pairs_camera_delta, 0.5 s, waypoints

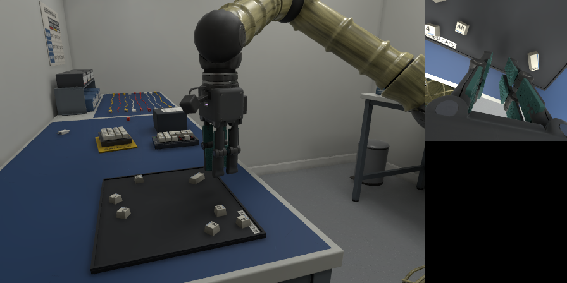R 15 42 562, 1 96 30, -44 -26 86, 24. Camera 1129, -1 -96 -28

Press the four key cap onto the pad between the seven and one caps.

position x=+31 y=+51 z=-96 rotation rx=-0.4 ry=-3.0 rz=-1.2
